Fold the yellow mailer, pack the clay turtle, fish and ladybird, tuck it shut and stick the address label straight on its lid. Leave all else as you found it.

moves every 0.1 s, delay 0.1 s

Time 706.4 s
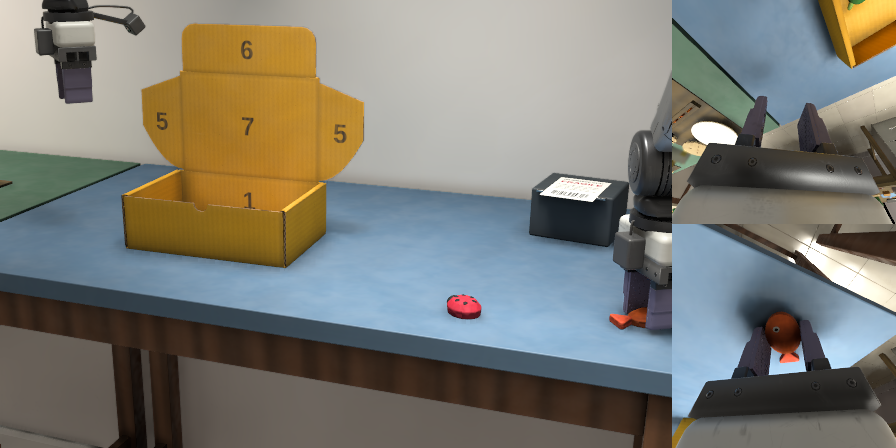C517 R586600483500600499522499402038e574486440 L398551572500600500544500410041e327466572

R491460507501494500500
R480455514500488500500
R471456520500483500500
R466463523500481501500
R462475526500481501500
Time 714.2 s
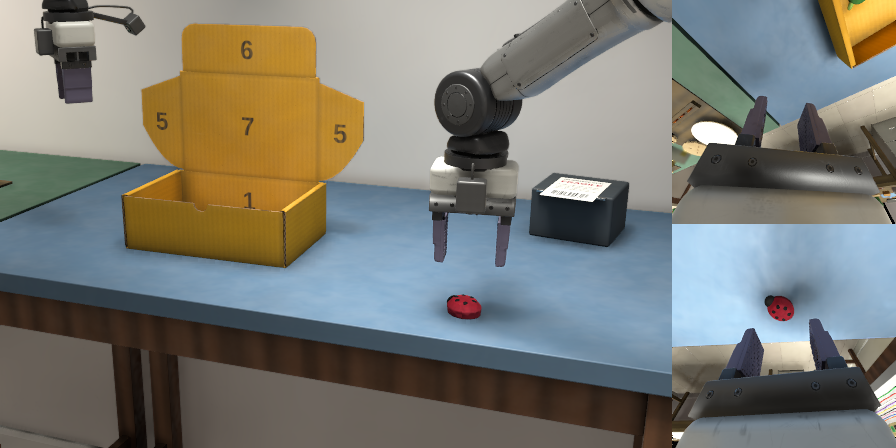C517 R534584489500600499598500478058e575486442 L398551572500600500544500410041e327466572

R499510499500485500500
R499511500500488500500
R499512499500490500500
R499514500500493500500
R500518500500496500500
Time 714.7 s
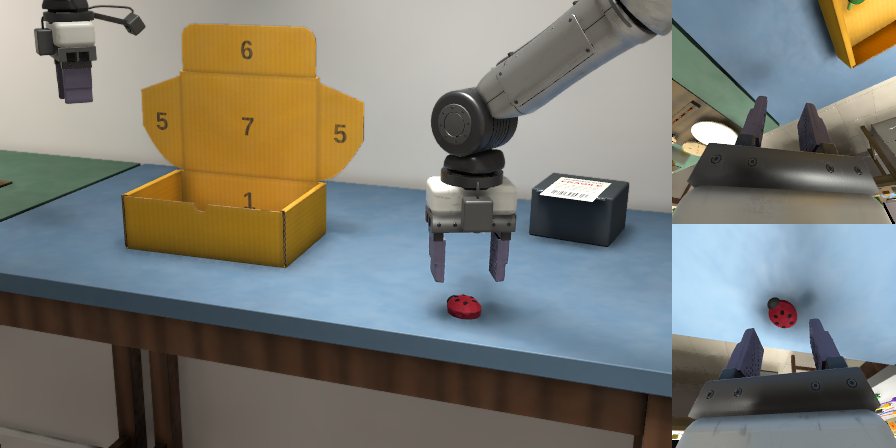C517 R533590489500600499600500507058e574489445 L398551572500600500544500410041e327465572

R500519500
R500517500
R500513500
R500509500
R500505500
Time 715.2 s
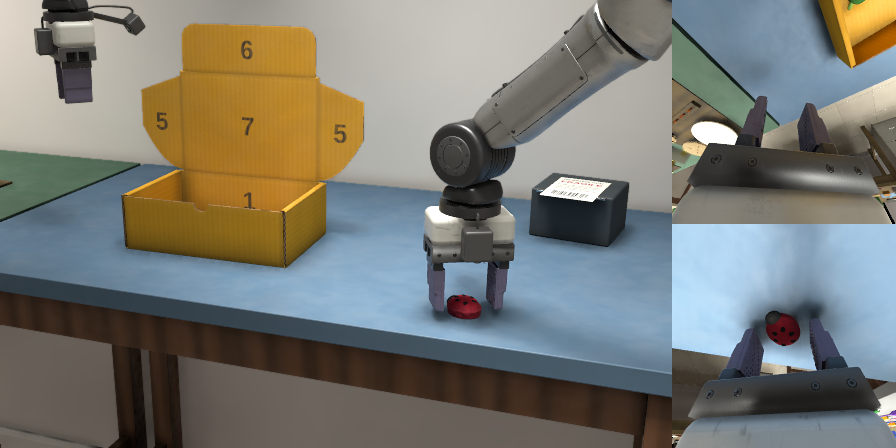C517 R533598489500600499599500511058e572494448 L398551572500600500544500410041e327465572

hold
hold
hold
R500500500500499500476
hold
hold
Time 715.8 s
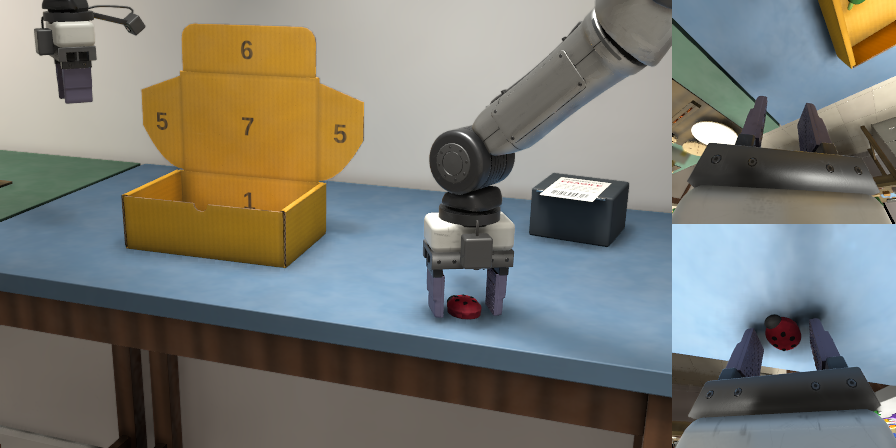C517 R533600489500600499599500511058e572495448 L398551572500600500544500410041e327465572

hold
hold
hold
hold
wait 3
R500487500
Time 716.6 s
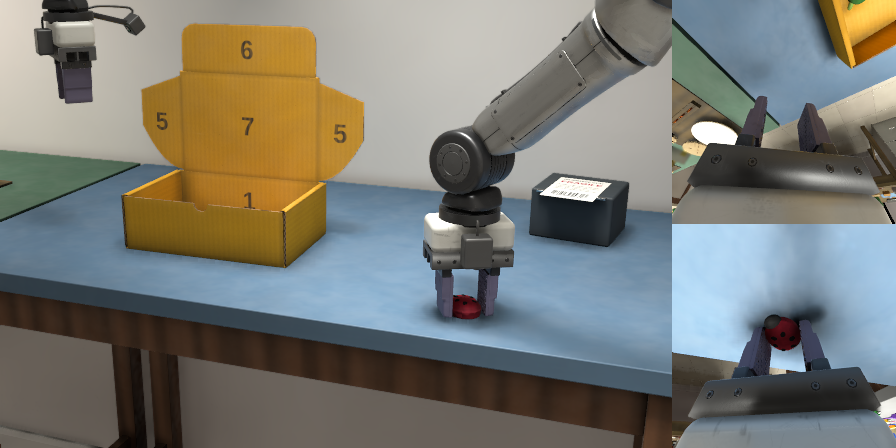C517 R533600489500600499599500511038e572495448 L398551572500600500544500410041e327465572

R499472502500501500500
R496458508500503500500
R490452514500506500500
R484455521500508500500e505487505
R480463527500510500500e503495515
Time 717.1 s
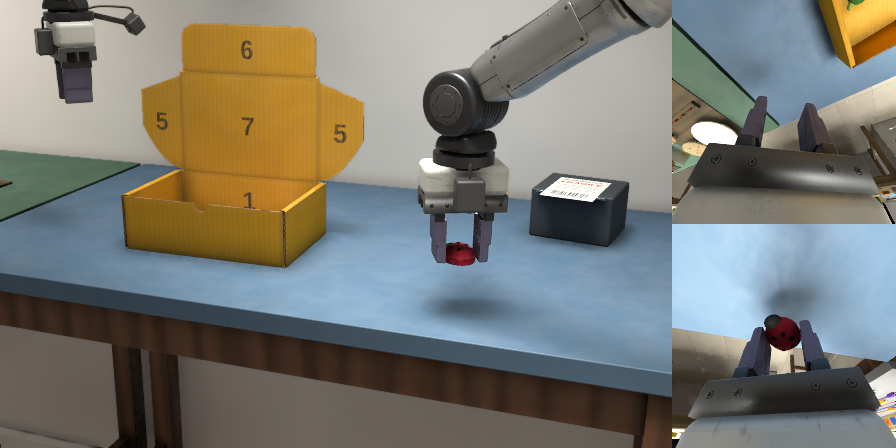C517 R530582493500600499600500505038e574488445 L398551572500600500544500410041e327465572

R476475534500511500500
R472486540500511500500
R468493545500511500500
R466495547500512500500
R464496544500510500500
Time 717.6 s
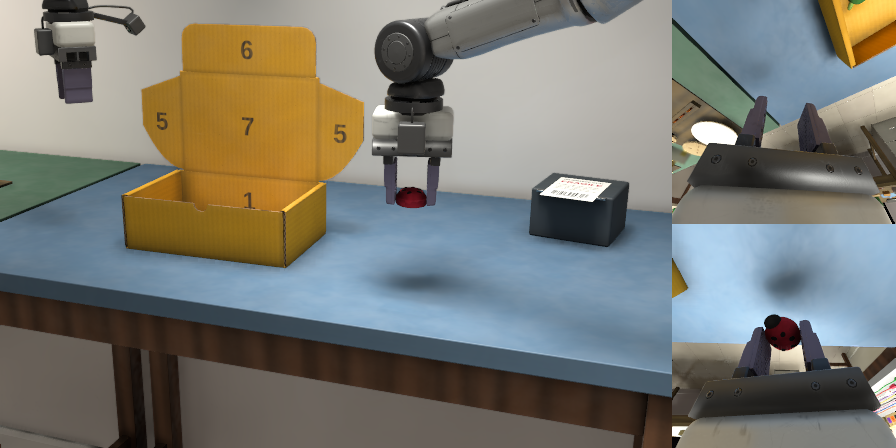C517 R516572513500600499599500486038e572493460 L398551572500600500544500410041e327465572

R462498540500508500500e480521547
R459500537501506500500e477519547
R458501535501505500500
R456502533500505500500
R455502531500504501500
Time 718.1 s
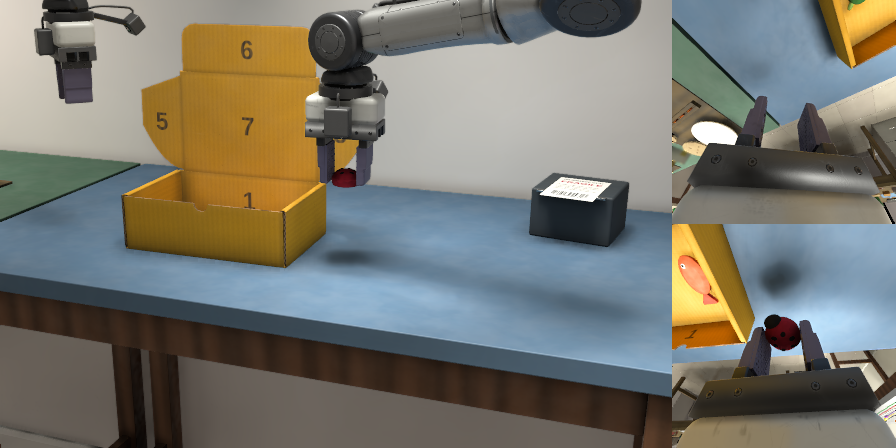C517 R495572533500600500596500473038e561504484 L398551572500600500544500410041e327466572

R454503527500503501500
R454503523500502500500e465514535
R451504517e462514532
R449505513501501500500e461514528
R449507509
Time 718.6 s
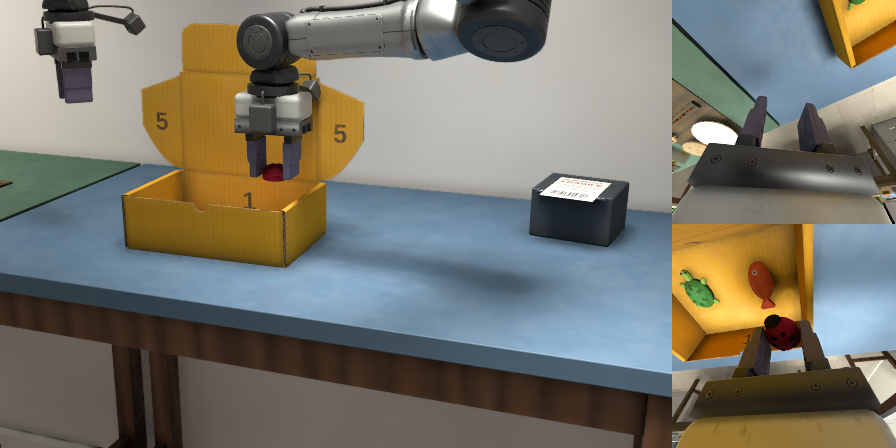C517 R471574545500600499595500469038e542513503 L398551573500600500544500410041e327466572

R453508507
R463510505
R475514503
R488526501
R497536501
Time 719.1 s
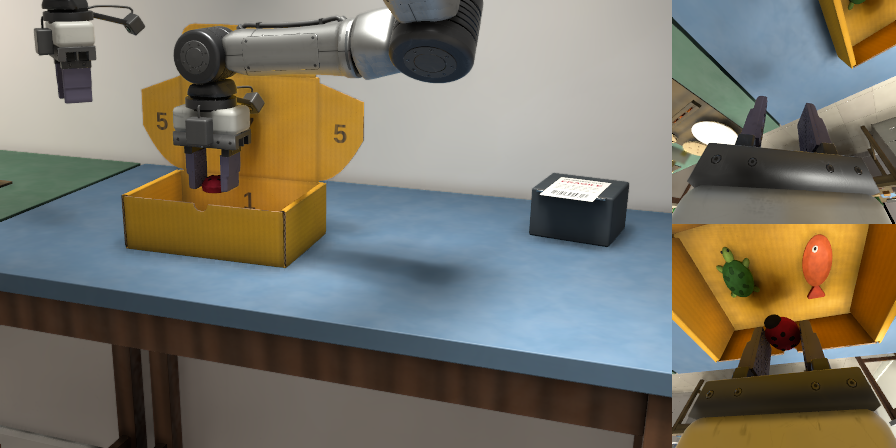C517 R451580548500600500595500468038e524520512 L398551572500600500544500410041e327466572

R500539499e490511494
R500535500
R500526500
R500518500
R501511500
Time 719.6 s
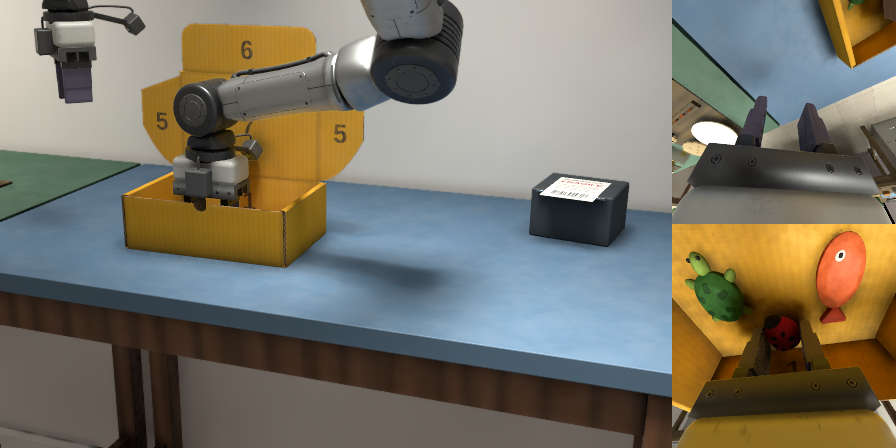C517 R451597548500600500595500468038e518526509 L398551572500600500544500410041e327465572

R501507500
hold
hold
hold
R500500500500500500514 L518491499500508500500
R500497500 L536482499500515500500
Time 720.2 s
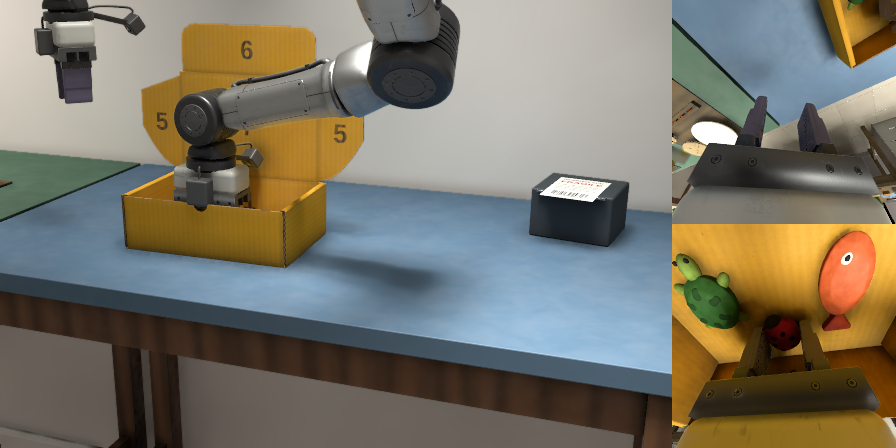C517 R451599548500600500595500468038e517527508 L398551572500600500544500410041e327465572

R501484501 L543479501500519500500
R501468501e505497502 L536482503500518500500e534487515
R499454501e514484510 L524486508500518499500
R501450499e516478514 L514490514500518498500
R509454500500497500500 L508493518499518496500
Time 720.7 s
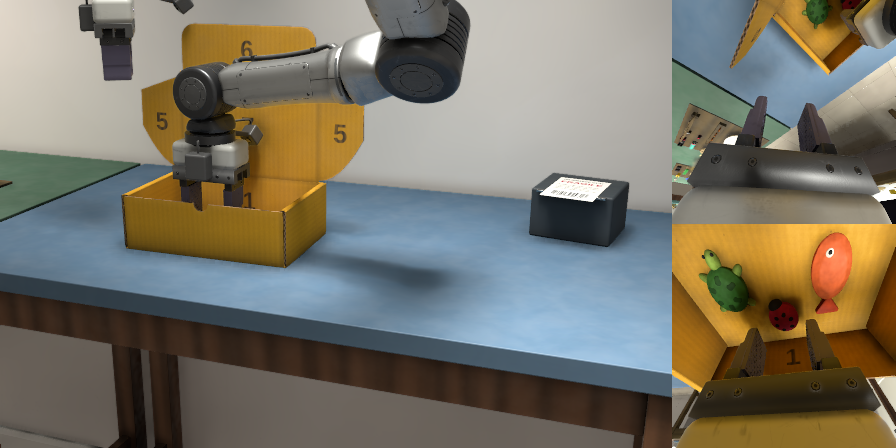C517 R451588548500600500595500468052e521524510 L415543574501600500515500401041e342460579

R517463499499494500500 L507494519499518495500
R529471497499489500500 L506495519499517494500
R540474497500485500500 L507495519499517493500
R546476497500482500500 L507496518499515493500
R547477497500480500500 L505498515499513494500
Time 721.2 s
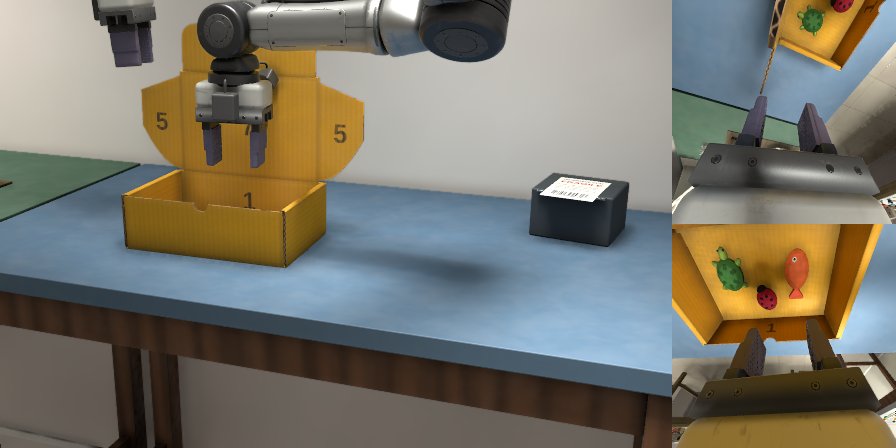C517 R462569547500600500598500482052e535513511 L419539583509600497483499401041e341459579

R542478497500480500500e535470488 L503499512499509495500
R536479498499481500500 L502499508499506497500
R528480499499482500500 L501499504500503498500
R522480499500481500500
R518481498500481499500
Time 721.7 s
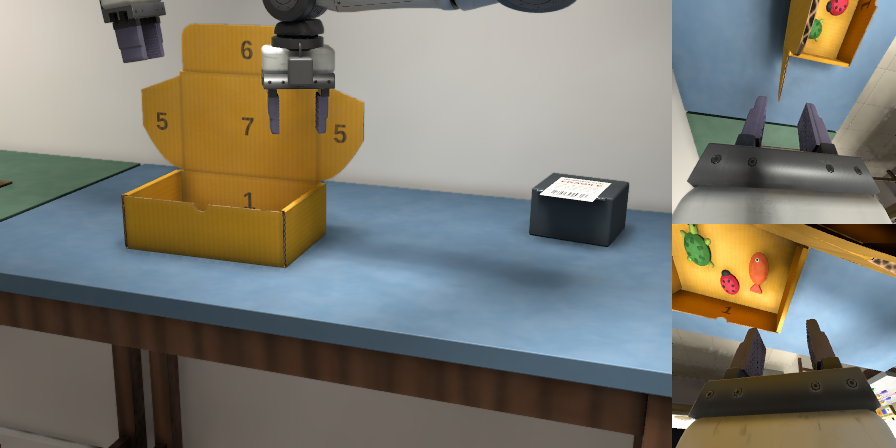C517 R483557546499600499598501517052e552499504 L421539589516598493468499405041e340460579

R517481499500481499500
R516482500500480500500
R515483500500480500500
R514485501500480500500
R512486502500481500500
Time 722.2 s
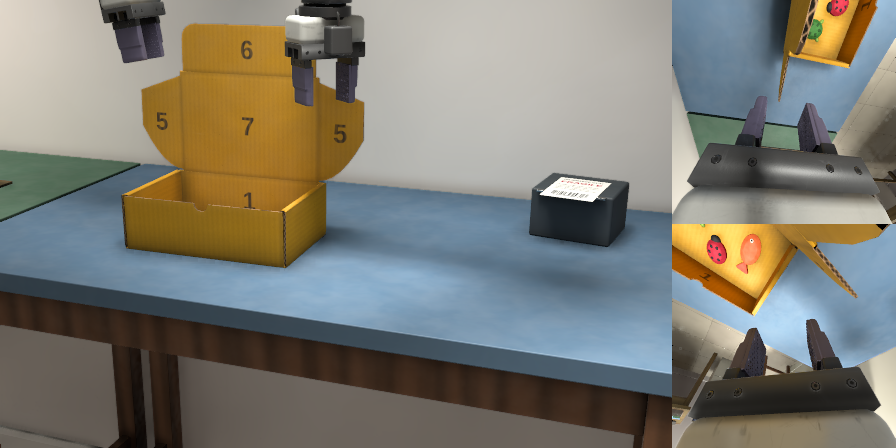C517 R492547546500600500586500551052e559490501 L421539589517598494468499405041e340460579

R509489506500481501500
R507491510501482502500
R506492514502482503500
R506493517503482504500
R507494520503482505500
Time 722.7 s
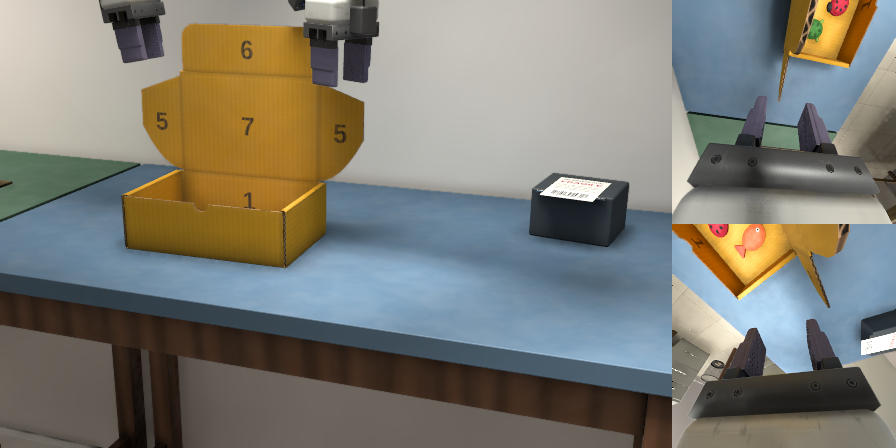C517 R496541549497600501564501577052e562484500 L421539589517598494468499405041e340460579

R507495522503482506500e502492501
R507496521503484506500
R506497518503486506500
R504498513503490505500
R503499509502493503500
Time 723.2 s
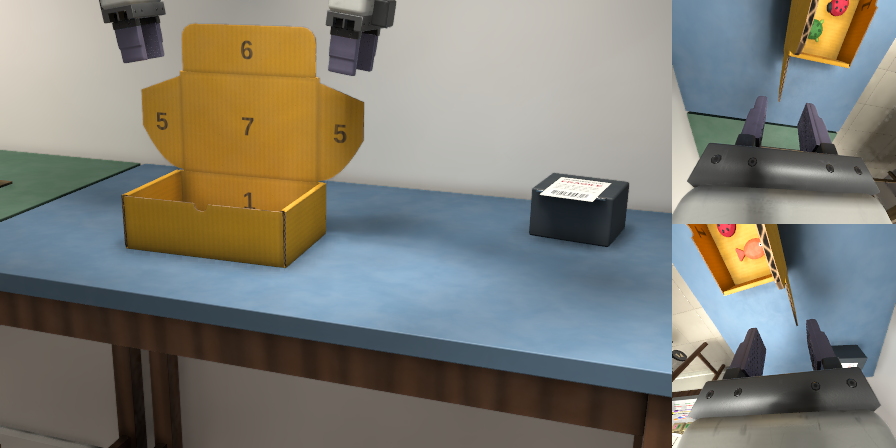C517 R500539559487599503540502592052e562481500 L421539589517598494468499405041e340460579

hold
hold
hold
R499514502499500500472 L504514500499500501484
R498527504498500501500 L508527500498500501500e517512506
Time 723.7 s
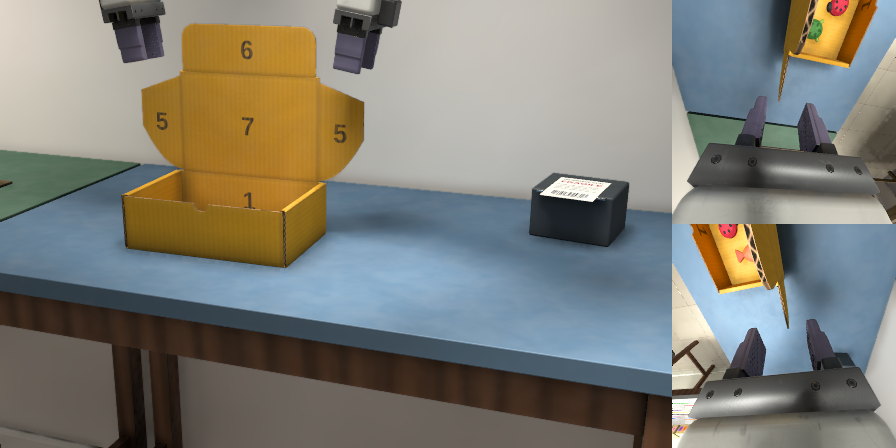C517 R501539562483598504532501595052e562481500 L421539589517598494468499405041e340460579

R498532503 L509532499
R498527502 L507527500499500500500
R498521502500500500500 L504522500
R498516501 L503516499
R499509500 L501508499
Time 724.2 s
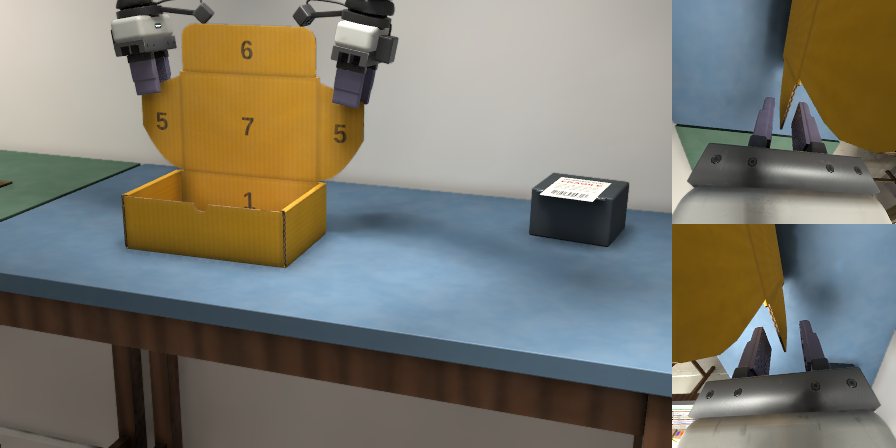C517 R500552564482598502532504595033e559488502 L425552589516598491468496405025e347467581

hold
hold
hold
R500500500500500500476 L500500500500500500476
hold
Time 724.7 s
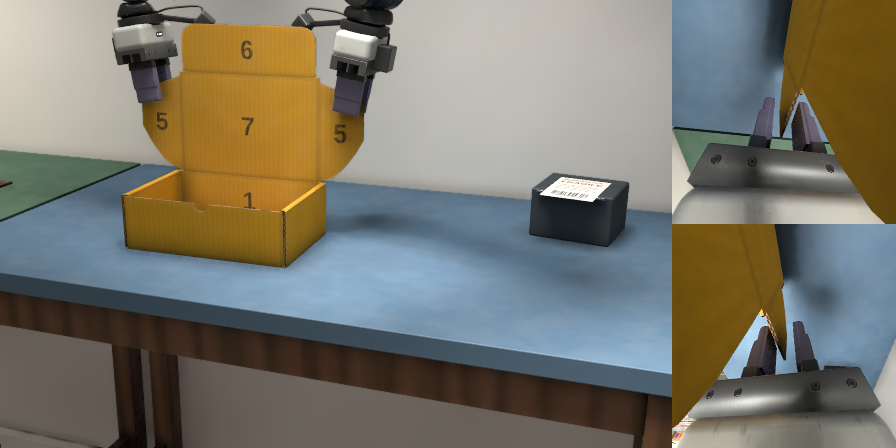C517 R499554564482598502532504595024e558490502 L425554589516598491468497405025e347468581

hold
R500500500500502500500 L500500500500499500500
R499499498500506500500 L500500498500494500500
R498499496500510499500 L499500496500489500500
R497500495500515499500 L499500493501485501500
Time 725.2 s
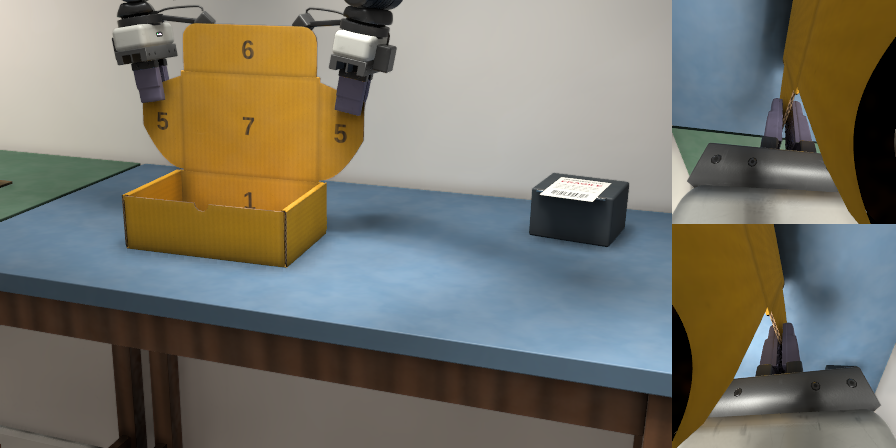C517 R499554563483598503535504593002e559490502 L425554588516598492471497404004e347468581

R496500494500519500500 L499499492501482501500
R496500493500520499500e502501496 L500500491500480501500e498499500
R495500493500520499500e501501497 L500500492500480501500e499499500
R495500494500519499500e500503498 L501500492501481501500
R494500494500519499500e499505498 L501500492501481501500
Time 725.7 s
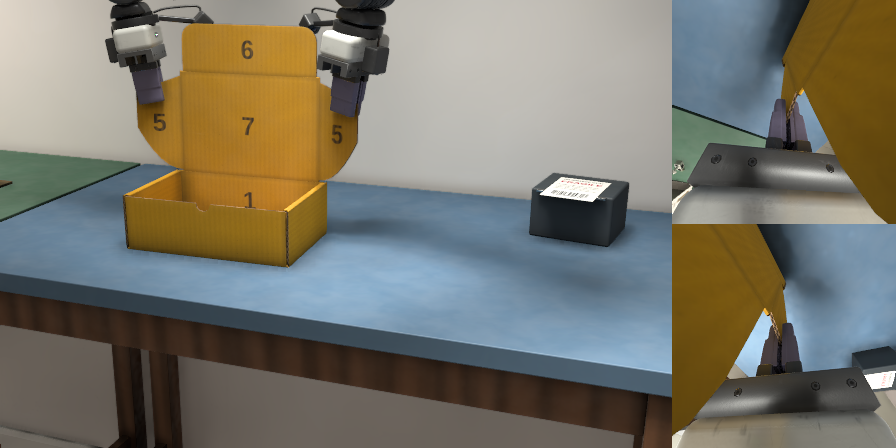C517 R497554560486599508563503578002e560491499 L424554585517599498503497400002e345468580

R494500495500520500500e499504499 L501500492500480501500
R493500495500520500500e498505500 L502500492500480501500
R493500496500519499500e497507500 L503500492500480501500
R493500496500519499500 L503500492500481501500
R493500496500519500500 L504500493500481500500
